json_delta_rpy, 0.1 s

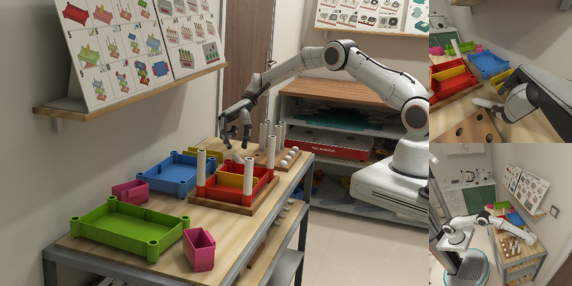R 693 136 76, -49 31 -82, 50 86 3, 20, tips 21 38 176, 22 97 178, 9 62 106, -14 57 94, -30 55 85. Base. Camera -497 1471 667, 66 -68 -31, -71 -71 3

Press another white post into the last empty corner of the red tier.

{"arm": {"position": {"x": 0.7, "y": -0.9, "z": -7.2}, "rotation": {"roll": -0.4, "pitch": -0.2, "yaw": -0.5}}}
